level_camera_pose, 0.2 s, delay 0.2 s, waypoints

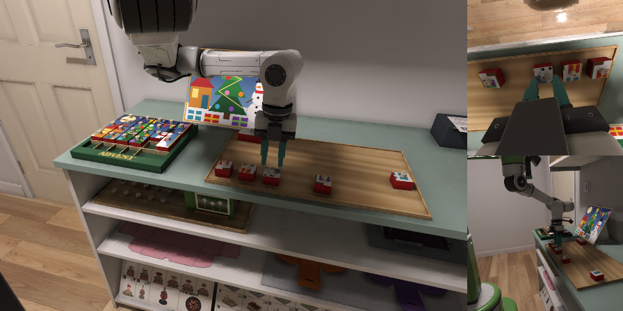R 100 394 620, 0 100 0, -98 0 18, 30. Base. Camera 467, 0 52 85, 100 0 0
R525598405500600500402500518030 B500500500

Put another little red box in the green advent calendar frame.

R526599405500600500403500523030
